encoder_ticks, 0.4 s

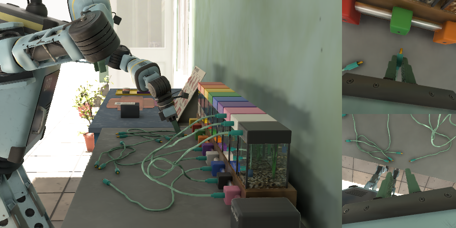R joints 117 40 -60 140 111 -103 77, 283 -138 1174, 19 10 -98, 44 -90 -1, 30. L joints 99 41 -105 97 59 -60 67, 562 213 878, 40 -2 -92, -2 -100 1, 12. Torso joints 475. Base. Camera 420 -1527 1294, 6 98 -19, 100 -6 1
3374,2501,1361,3636,3306,873,2926,30,3180,2513,856,3156,2719,1369,2810,12,475,0,0,2048

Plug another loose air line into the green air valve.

3371,2501,1359,3635,3303,874,2925,30,3181,2491,850,3101,2730,1382,2799,0,476,0,0,2048
